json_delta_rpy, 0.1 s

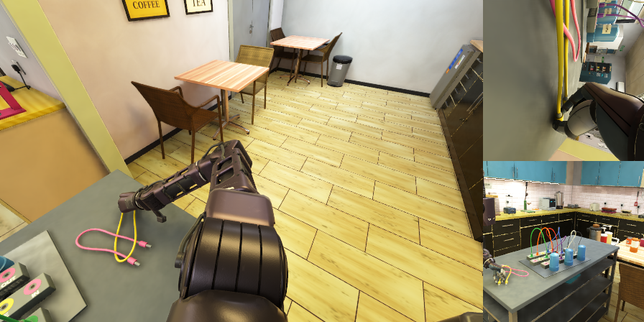R 477 -485 11, 35 -66 -66, 88 47 0, 4, tips 13 28 104, 13 51 106, 5 37 62, -9 34 56, -18 33 50. Base. Head -86 41. Camera 56 -87 593, 5 -75 -66, -100 -7 0

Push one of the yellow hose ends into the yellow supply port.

{"arm": {"grip": 0.00, "thumb": {"thumb_x": 1.0, "thumb_y": 6.3, "thumb_z": -3.1}, "index": {"index_x": 1.1, "index_y": -6.3, "index_z": -3.1}}}
